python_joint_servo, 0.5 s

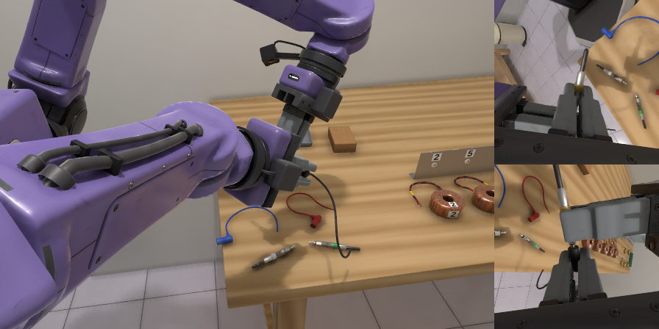R joints 131 12 66 109 57 37 -24, 483 155 195, 55 61 -57, 38 42 82, 11. L joints 154 0 -5 90 61 -113 -16, 452 190 199, -41 -41 -82, 55 61 -58, 9. Torso joints 628. Camera 450 -255 494, -9 81 -57, 100 8 -4
right.servo_j([2.281, 0.213, 1.159, 1.906, 0.994, 0.639, -0.416])
right.gripper.move(0.011)
left.servo_j([2.680, -0.006, -0.086, 1.567, 1.073, -1.972, -0.271])
left.gripper.move(0.009)
torso.move(0.628)

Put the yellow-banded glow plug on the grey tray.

right.servo_j([2.105, 0.310, 1.190, 2.024, 0.284, 0.780, -0.034])
right.gripper.move(0.000)
left.servo_j([2.542, 0.157, -0.012, 1.460, 1.201, -2.212, -0.090])
left.gripper.move(0.000)
